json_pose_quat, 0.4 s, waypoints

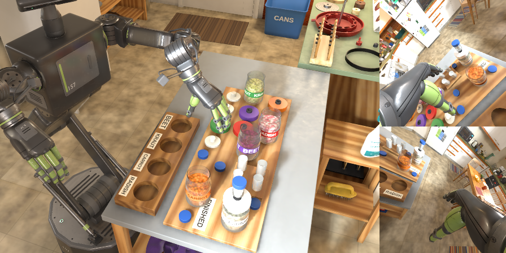R 359 -352 281, 0 0 -100, 100 0 0, 96, tips 15 -12 123, 21 106 124, 4 106 125, -13 107 122, -28 104 102. L 589 41 251, 0 0 -100, -100 0 0, 96, tips 15 12 123, 21 -106 124, 4 -106 125, -13 -107 122, -28 -104 102. Base. Camera 1018 -668 991, -42 61 -68, 83 56 0
{"right": {"position": [0.359, -0.352, 0.281], "rotation": [0.001, -0.707, -0.707, 0.000], "gripper": 0.096, "thumb": [0.015, -0.012, 0.123], "index": [0.021, 0.106, 0.124], "middle": [0.004, 0.106, 0.125], "ring": [-0.013, 0.107, 0.122], "little": [-0.028, 0.104, 0.102]}, "left": {"position": [0.589, 0.041, 0.251], "rotation": [0.001, 0.708, -0.707, -0.002], "gripper": 0.096, "thumb": [0.015, 0.012, 0.123], "index": [0.021, -0.106, 0.124], "middle": [0.004, -0.106, 0.125], "ring": [-0.013, -0.107, 0.122], "little": [-0.028, -0.104, 0.102]}, "base": [0.000, 0.000, 0.000]}

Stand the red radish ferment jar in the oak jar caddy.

{"left": {"position": [0.600, 0.068, 0.271], "rotation": [0.000, 0.725, -0.689, -0.003], "gripper": 0.089, "thumb": [0.015, 0.003, 0.125], "index": [0.021, -0.098, 0.126], "middle": [0.004, -0.101, 0.125], "ring": [-0.012, -0.099, 0.122], "little": [-0.028, -0.099, 0.106]}, "base": [0.000, 0.000, -0.001]}
